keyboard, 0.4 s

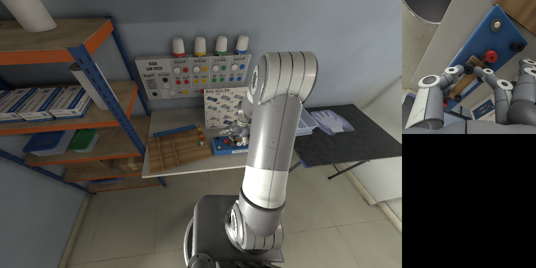R 227 734 515, 0 100 0, -67 0 74, 20, tips 0 -23 176, 30 112 167, 0 20 178, -30 112 167. Base. Camera 1684, 0 79 61, 100 0 0

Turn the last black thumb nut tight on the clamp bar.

> r3 q43 z8 thumb 0 -4 0 middle 0 3 0
